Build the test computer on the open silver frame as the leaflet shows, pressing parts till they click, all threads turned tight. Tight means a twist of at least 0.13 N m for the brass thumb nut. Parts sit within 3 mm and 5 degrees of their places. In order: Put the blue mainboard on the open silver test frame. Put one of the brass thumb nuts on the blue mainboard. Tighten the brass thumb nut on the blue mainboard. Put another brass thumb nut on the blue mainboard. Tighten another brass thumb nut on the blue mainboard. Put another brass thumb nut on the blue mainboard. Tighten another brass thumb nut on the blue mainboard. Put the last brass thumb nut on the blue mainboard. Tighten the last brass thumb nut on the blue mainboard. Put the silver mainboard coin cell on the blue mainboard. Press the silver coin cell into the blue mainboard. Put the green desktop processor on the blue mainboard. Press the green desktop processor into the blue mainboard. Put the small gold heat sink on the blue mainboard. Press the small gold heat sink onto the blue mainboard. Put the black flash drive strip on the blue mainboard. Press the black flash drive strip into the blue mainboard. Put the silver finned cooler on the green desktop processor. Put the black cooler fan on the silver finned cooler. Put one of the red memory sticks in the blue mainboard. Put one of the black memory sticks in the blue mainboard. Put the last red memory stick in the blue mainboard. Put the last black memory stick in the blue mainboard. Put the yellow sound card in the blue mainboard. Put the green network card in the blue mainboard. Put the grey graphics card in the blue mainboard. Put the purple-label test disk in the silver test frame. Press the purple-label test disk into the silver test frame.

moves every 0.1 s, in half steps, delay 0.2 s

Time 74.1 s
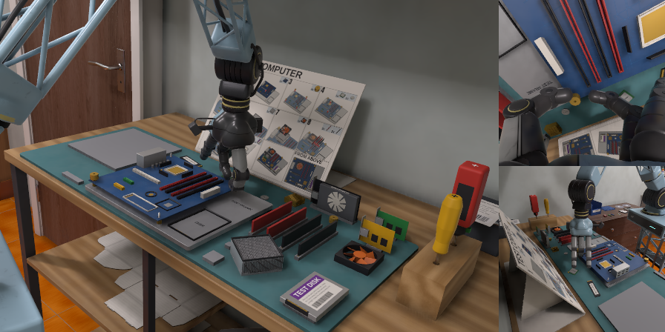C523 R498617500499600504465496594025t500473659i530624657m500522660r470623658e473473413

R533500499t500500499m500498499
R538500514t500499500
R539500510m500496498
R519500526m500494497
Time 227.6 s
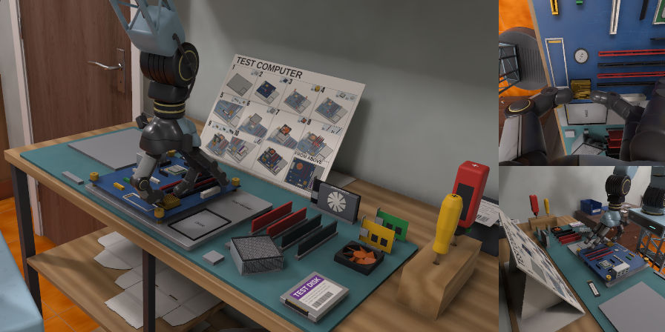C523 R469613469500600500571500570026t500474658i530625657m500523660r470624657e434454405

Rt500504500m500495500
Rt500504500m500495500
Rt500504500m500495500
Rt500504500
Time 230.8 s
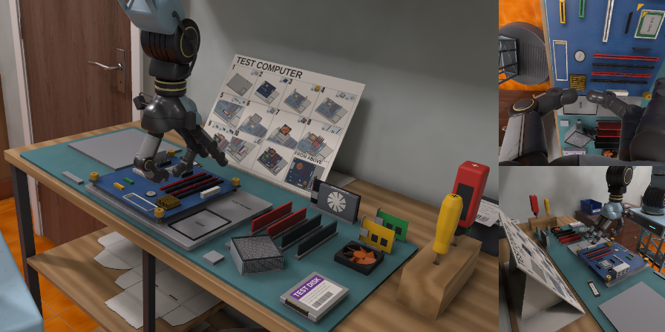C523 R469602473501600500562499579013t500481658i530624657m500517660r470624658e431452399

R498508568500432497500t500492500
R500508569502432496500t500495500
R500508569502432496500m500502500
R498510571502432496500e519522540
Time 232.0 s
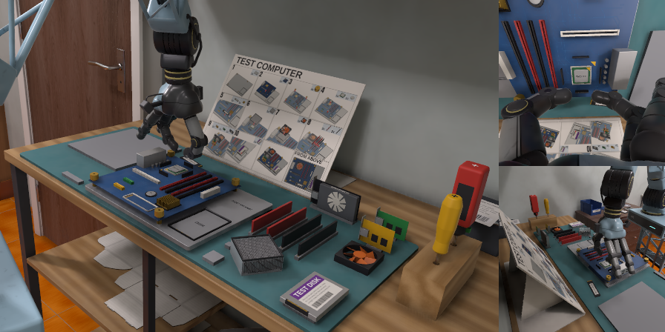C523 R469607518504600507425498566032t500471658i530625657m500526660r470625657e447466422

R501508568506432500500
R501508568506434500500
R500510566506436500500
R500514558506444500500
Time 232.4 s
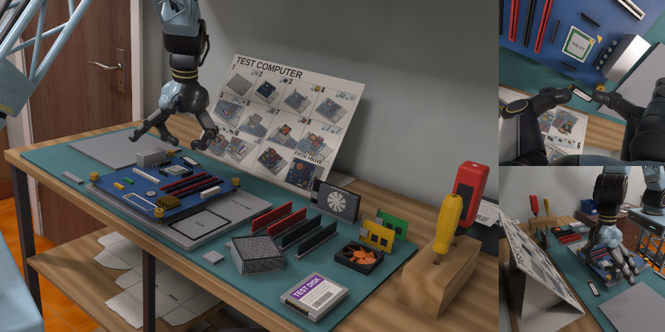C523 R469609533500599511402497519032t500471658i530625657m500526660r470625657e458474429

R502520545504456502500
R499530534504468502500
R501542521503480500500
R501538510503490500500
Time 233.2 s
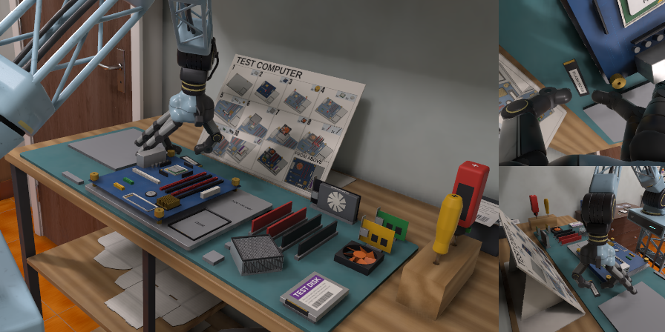C523 R469619547493599512404497474032t500471658i530625657m500526660r470625657e471491439

hold
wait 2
R501510499
R503520500
R501522501499500501500
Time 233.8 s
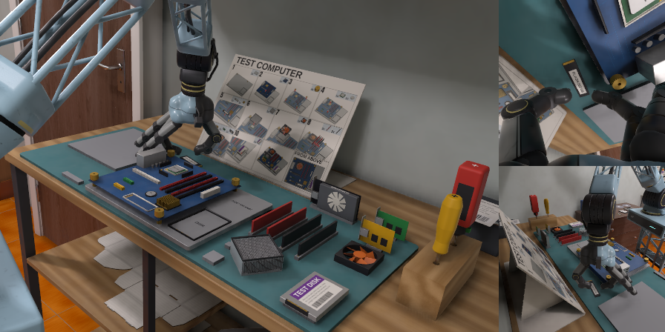C523 R469620547493599513404497474032t500471658i530625657m500526660r470625657e471491439

R499516501
hold
hold
R501502499
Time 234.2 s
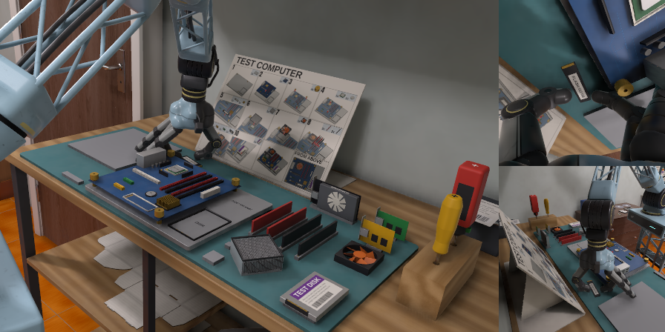C523 R469624547493599512404496474032t500471658i530625656m500526660r470625657e472493441

Ri500499501
R501502499501500499500
hold
Rt500502500i500499501m500498500
Rt500505500m500495500
hold
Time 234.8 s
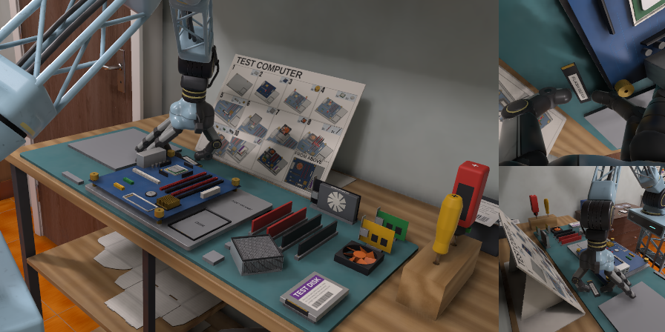C523 R469624547493599511403496475032t500471658i530625656m500526660r470625657e472493441

Rt500504500m500495500
Rt500503500m500495500
Rm500495500
Rt500503500m500495500
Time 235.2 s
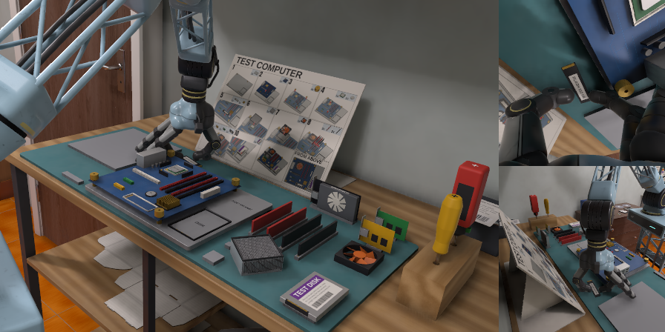C523 R469624547493599511403496475022t500476658i530626656m500521660r470625657e472493441

Rt500504500m500495500
Rt500499500m500495500
Rt500500499m500499499
Rt500502498i500495504m500496497r500496504
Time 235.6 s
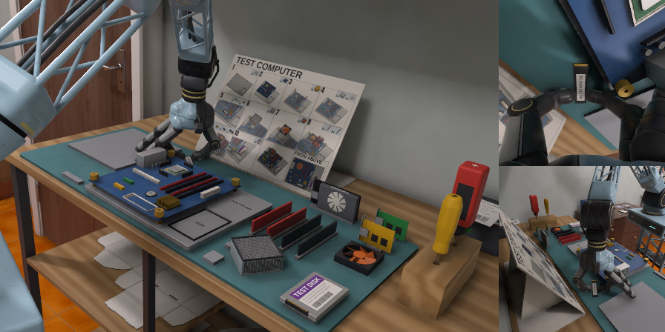C523 R469624547493599511403496475015t500478658i530626656m500516660r470625657e472493441

Rt500504498i500493506r500493506
Ri500493506m500496498r500493506
Ri500492506r500492506
Ri500492506m500495498r500492506
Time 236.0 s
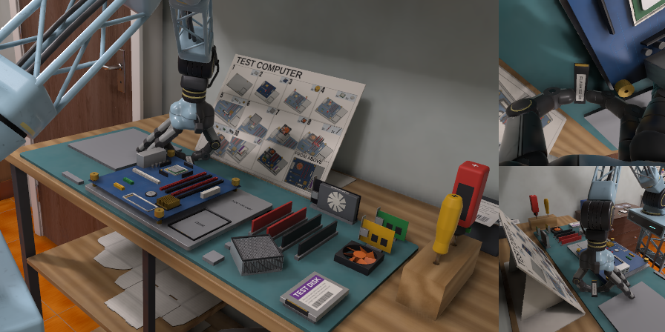C523 R469624547493599511403496475015t500478658i530622659m500515660r470620661e472493441

Ri500492506r500492506
Ri500492505r500492506
Ri500492505r500492505
Ri500492505r500493505
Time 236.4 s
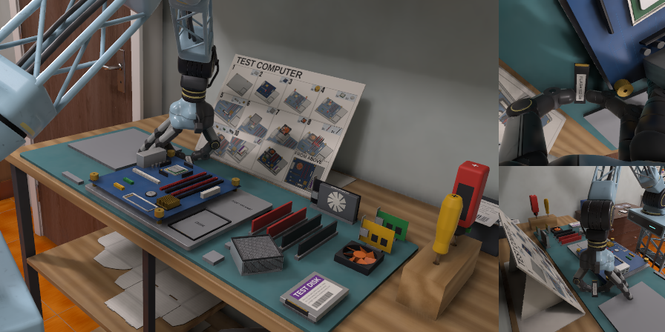C523 R469624547492599511403495475015t500478658i530615664m500515660r470615665e472493441

R500498500500500500500i500492505
R501492499501500499500i500492505r500492505
R504484499i500492505r500495503
R503476500i500493504r500496502
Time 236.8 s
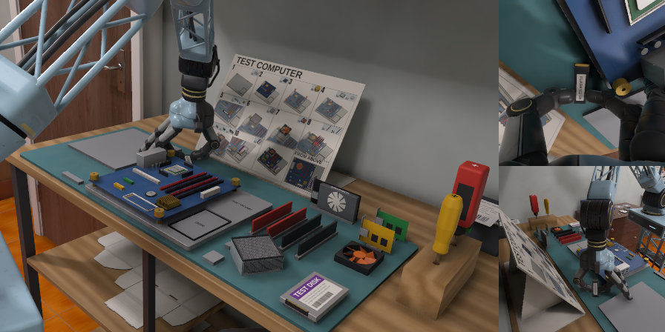C523 R468623547491599511403494475015t500478658i530610668m500515660r470612668e473494441

R500470500i500494504r500496502
R500466500i500495503r500495503
R500466500501500499500t500503499i500499501m500497499r500496502
R500470500i500504498r500501499
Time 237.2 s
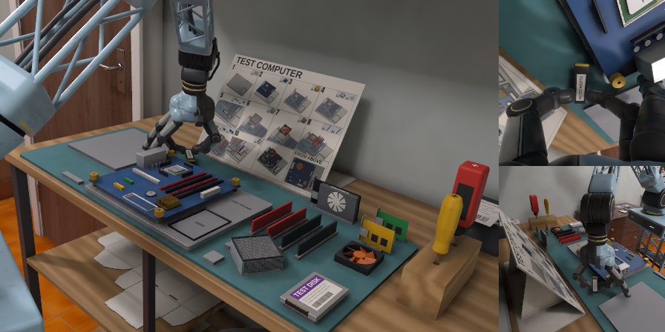C523 R469618547492599512403496474015t500478658i530602672m500515660r470605671e472491439

R499470499t500502499i500506496r500504497
R499468496500502500500i500506496r500506497
R497468491500506500500i500505497r500505497
R498474486499514501500
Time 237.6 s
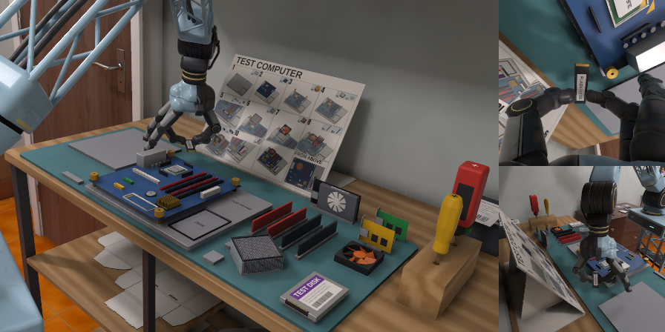C523 R469611547493599513403496475014t500478658i530605671m500516660r470605671e470488437

R498478477499522501500
R495484460500534503500
R491488447500546503500
R492494433500556503500t500502499m500496498
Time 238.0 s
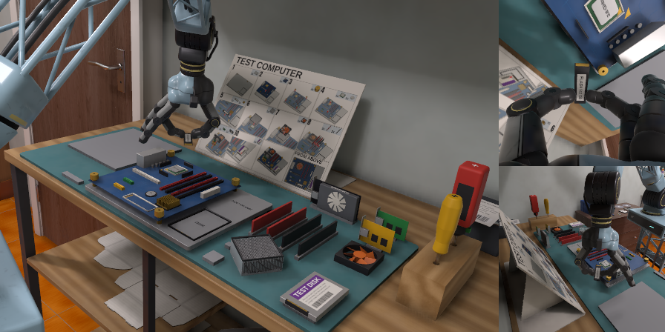C523 R468606543494599513401496488014t500478658i530609668m500516660r470609668e468483433

R489498428500564506500t500503499i500499501m500495498r500499501
R489498425500566506500i500497502r500497502
R491496426500566503500i500495503m500494497r500495503
R489498428500566503500t500504498i500495503r500494503
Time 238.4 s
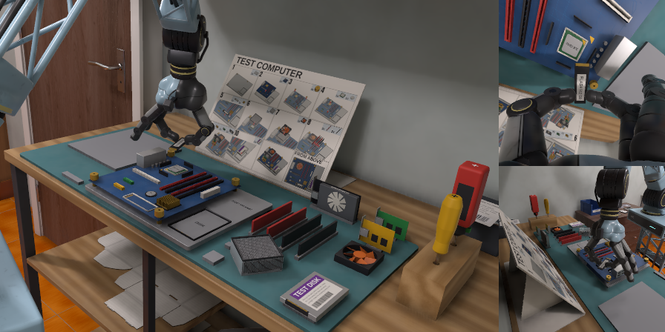C523 R466605529497599516405492531014t500478658i530609669m500516660r470609669e459472424

R488498426501566504500i500495503r500494503
R491498426501564504500i500495502
R491498426503566503500
R488500426503566503500
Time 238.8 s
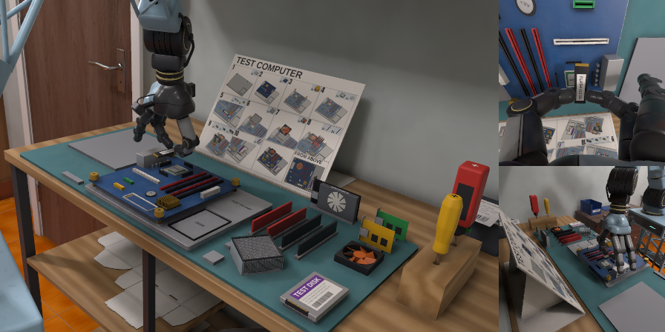C523 R464605513503598517432489573014t500478658i530603672m500515660r470602672e446462415

R488498426503566503500
R489498428501566501500
R489500428501566501500
R488500426501566501500
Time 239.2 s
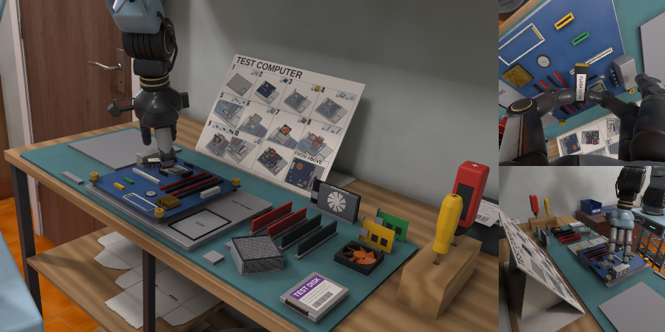C523 R462604497510598517476486596014t500478658i530600673m500515660r470601673e434455407

R489498428503564500500i500500501r500499501
R489498430503564500500
R490500435501560499500
R493506443500552500500
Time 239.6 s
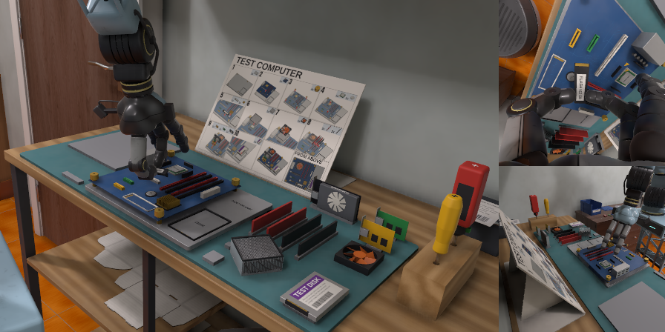C523 R460604481517598513524483595014t500478658i530601673m500515660r470601673e425451399

R493514455500542500500
R495528469500530500500
R498538480500518500500
R499536490499508499500
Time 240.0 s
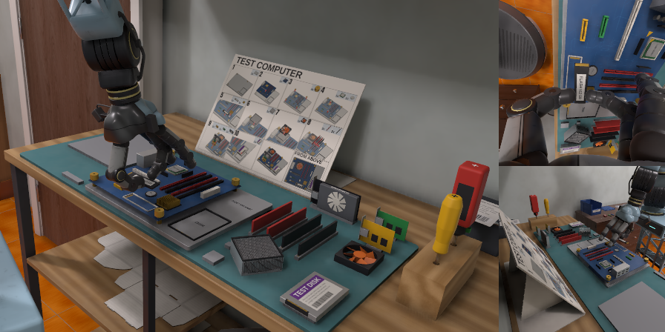C523 R458606469521598508557481580014t500478658i530600674m500515660r470600674e420449394

R500524497t500503499i500500499m500495498
R499512499500500500500i500503498m500496498r500503498
Ri500506496r500506497
Ri500508496r500507496
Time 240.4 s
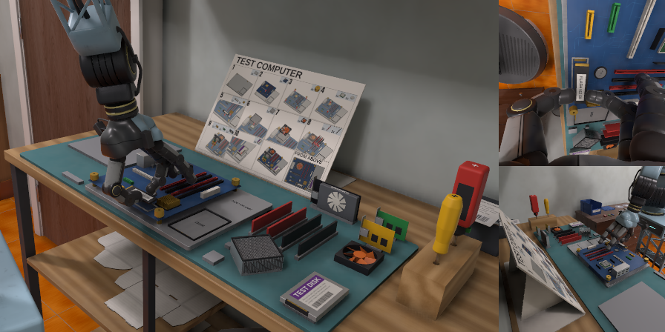C523 R458613468522597506562481577014t500478658i530600674m500515660r470600674e420451399

Ri500506496r500506496
hold
R500504500500502500500i500502498r500503498
R500508500500506500500
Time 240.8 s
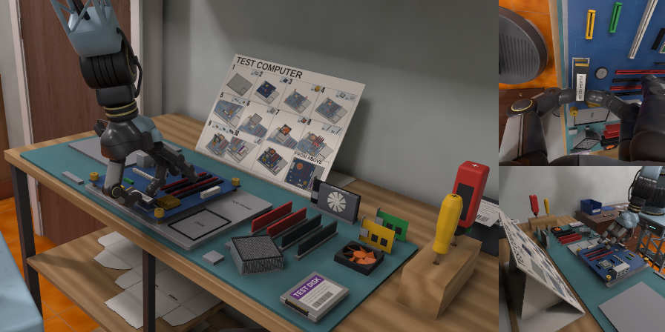C523 R458613467521597507562481576014t500478658i530608669m500515660r470607670e420451400

R499512501
R500510500
hold
R500502500
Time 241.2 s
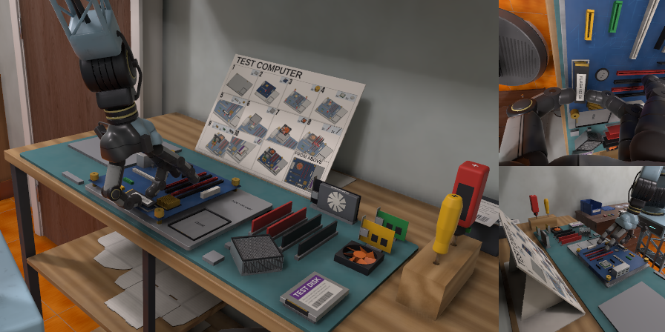C523 R458615468522597506564481575014t500478658i530609668m500515660r470610668e420452402

hold
hold
Rt500502499i500501500m500497499
Rt500501500m500499500
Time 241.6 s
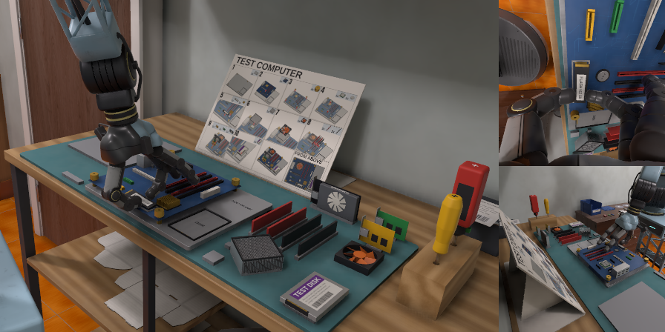C523 R458615468522597506564481575014t500478658i530609668m500515660r470610668e420452402

Rt500499500i500499500m500501500
Ri500499500
Rt500498500m500502500
Rt500497500i500504498m500504500r500503498
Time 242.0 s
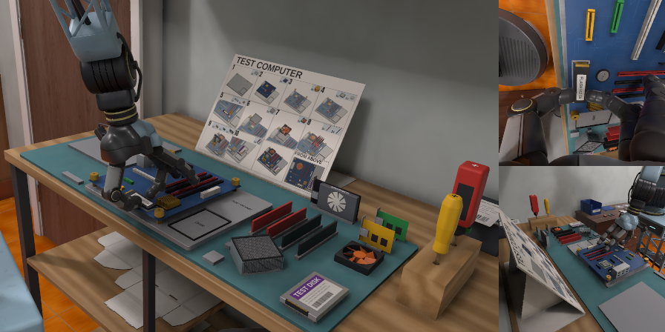C523 R458615468522597506564481575015t500478658i530609668m500516661r470610668e420452402

Rt500498500i500508495m500505500r500509494
Rt500500499i500509494r500511492
Rt500501500i500508494
Ri500506495r500505496
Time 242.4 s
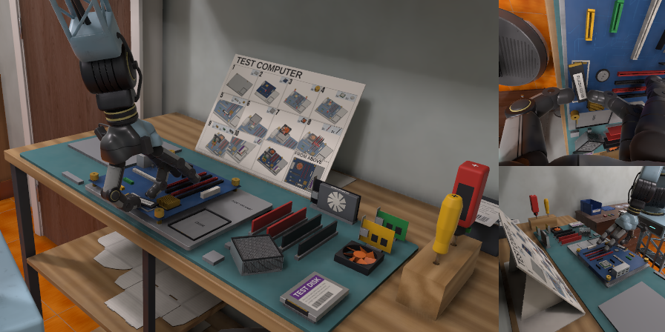C523 R458615468522597506564481575021t500476658i530614665m500520661r470615665e420452402

Rt500501500i500505496r500504497
Ri500504497r500503497
R501498499i500503498r500502498
hold
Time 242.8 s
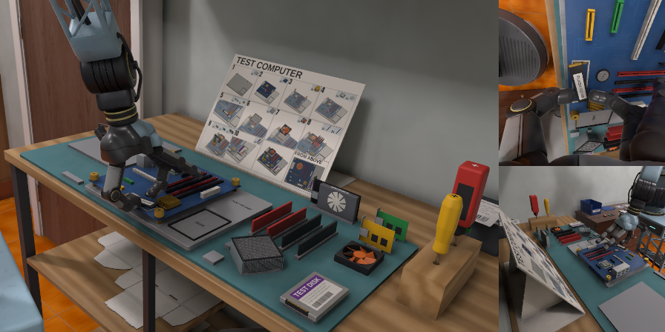C523 R458615468522597506564481575021t500477658i530622659m500521661r470623658e420452402

hold
hold
R500498500t500497500m500503500
R499494501501500501500
R494494503498500510500
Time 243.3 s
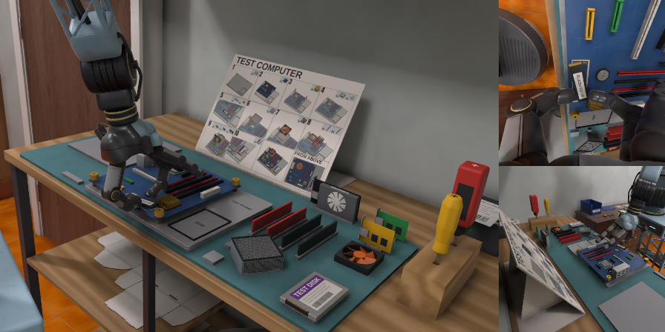C523 R458615468522597506564481575021t500477658i530624657m500521661r470624657e420452402

R491496505497498520500e521502499
R490502510498498524500
R490506510498498524500
R494508506498498516500
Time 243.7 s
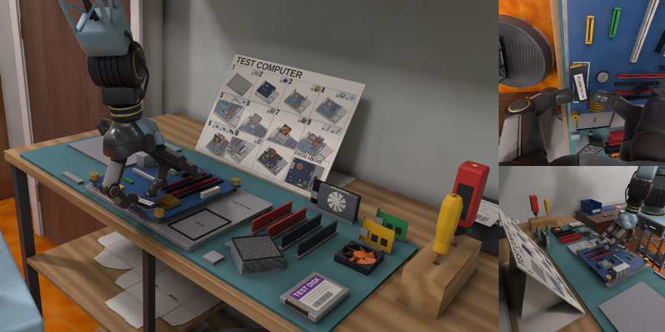C523 R456614468513599505565488575027t500474658i530624657m500524661r470624657e422452401

R498508504
R499504501
R500502500
R501502499
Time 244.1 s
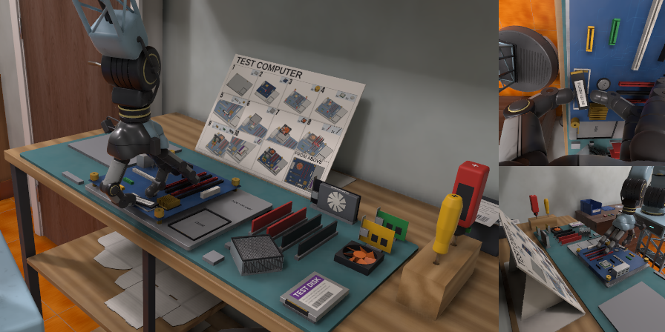C523 R455616470504600504565495576027t500474658i530624657m500524661r470624657e427453403

hold
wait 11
Rt500505500m500496500
Rt500507500m500494500
Rt500506500
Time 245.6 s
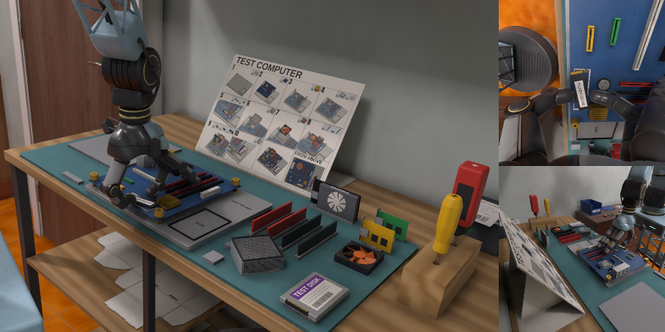C523 R455616470504600504565494576027t500474658i530624657m500524661r470624657e427453404

Rt500504500m500494499
Rt500503500m500494500
R500500500t500498499m500494499
Rt500499499m500498499
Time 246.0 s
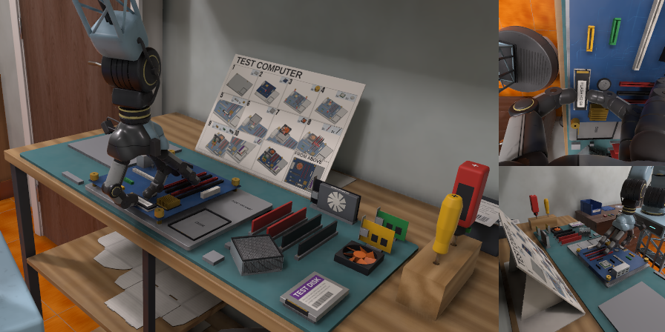C523 R455616470504600504565495576015t500479659i530624657m500517660r470624657e427453404

Rt500502498i500498502m500496497r500496503
Rt500503498i500493506m500496497r500493506
Rt500504498i500491507m500494497r500492506
Ri500491507r500492506
Ri500492506r500492506
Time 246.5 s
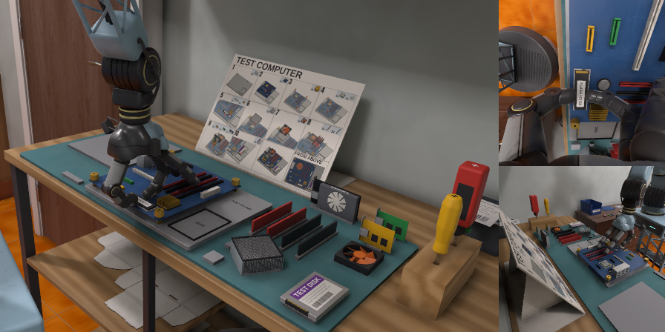C523 R455616470504600504565494576014t500479658i530622659m500516660r470621660e427453404

Ri500492505r500492505
Ri500493505r500492505
R501500499i500494503r500492505
R501502499i500495503r500493504
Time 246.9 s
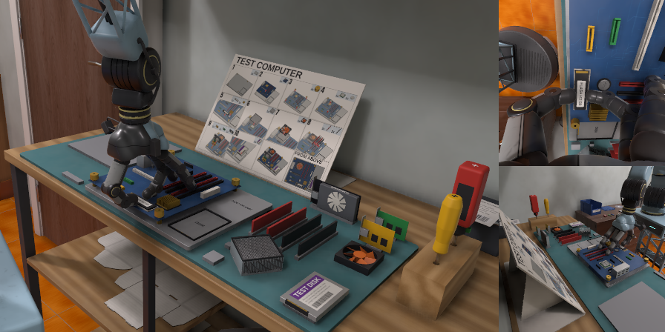C523 R455616470504600504565494576014t500479658i530611668m500516661r470612667e427453404

R501502499
Rt500502499i500500501m500497498r500497502
Rt500501500i500502499m500499500r500501499
Rt500499500m500501500
hold
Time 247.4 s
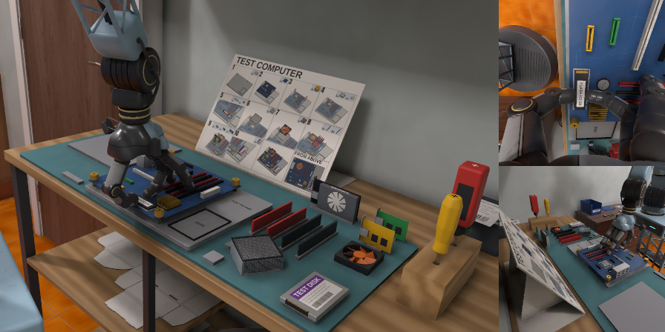C523 R455616470504600505564494576014t500479658i530606671m500516660r470608669e427453403

Rt500498500m500502500
Rt500498500m500502500
R500500497499502501500t500498500m500503500r500500501
Rt500499500i500503497m500502500
Ri500503497r500499501
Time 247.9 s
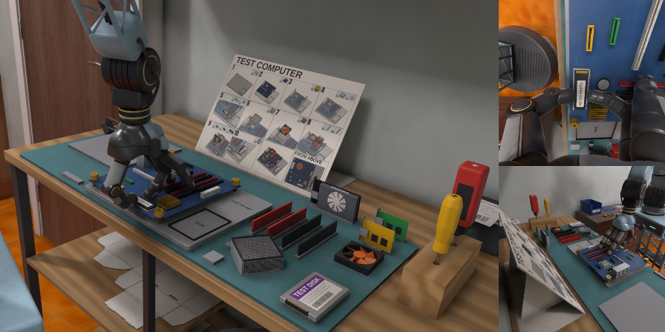C523 R455616470504600505564494576018t500477658i530605672m500518661r470610668e427453403

Ri500503496
Ri500504496r500499500
Ri500503496
hold
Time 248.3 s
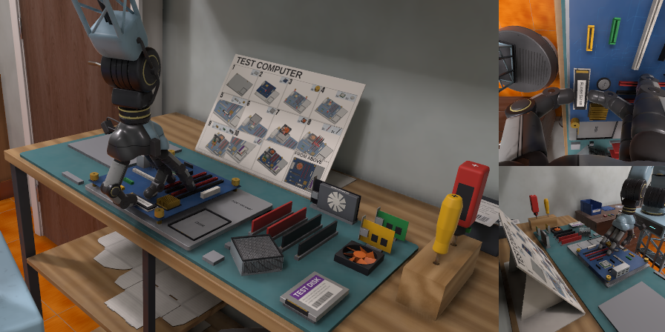C523 R455616469504600505564494576020t500476658i530606671m500520661r470610668e427453403

Ri500501499r500498501
Ri500498502
Ri500497503r500498502
Ri500498502r500498502
R501498501i500501500r500497502
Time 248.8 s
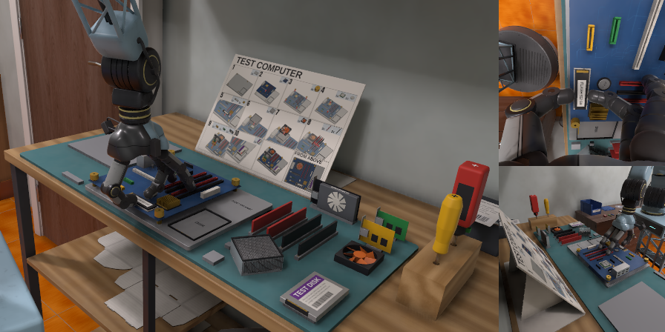C523 R455616469504600504565494576020t500476658i530608668m500520661r470610667e427453403

R501496504i500499501
R501494504t500504500i500517487m500496499r500514489
R500496503499500501500t500506500m500494499r500516488
hold
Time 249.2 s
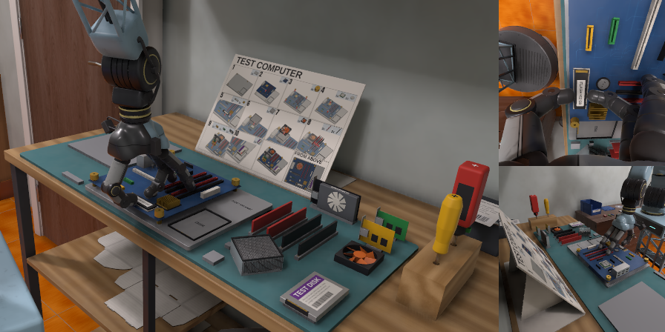C523 R455616470504600504565494576020t500476658i530608670m500520661r470609669e427453403

Rt500504500m500496500
Rt500504500
hold
Rt500500499i500500501m500497499r500499501
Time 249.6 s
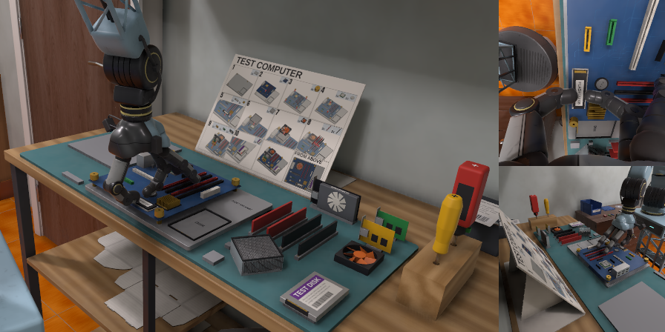C523 R455615470503600504565495576009t500481658i530624657m500514660r470624657e427453403

Rt500502498i500495504m500495497r500495505
R500504500t500499500i500501500m500499500r500501500
R500510500t500502499i500499501m500498499r500499501
R500514500t500501501i500503497m500503502r500502498
